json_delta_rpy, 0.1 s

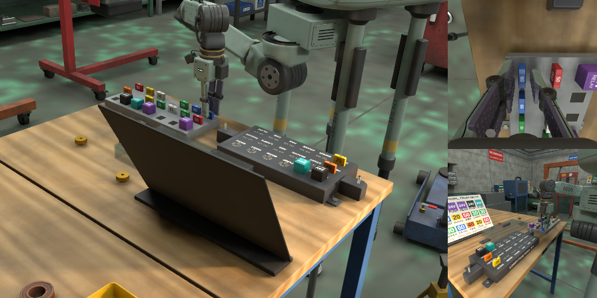R 467 15 910, 0 0 -100, 93 37 0, 21. Base. Camera 1104 1175 1487, -45 -76 -47, -87 49 5

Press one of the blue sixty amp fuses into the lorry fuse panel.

{"arm": {"position": {"x": 0.4, "y": 0.1, "z": -1.2}}}
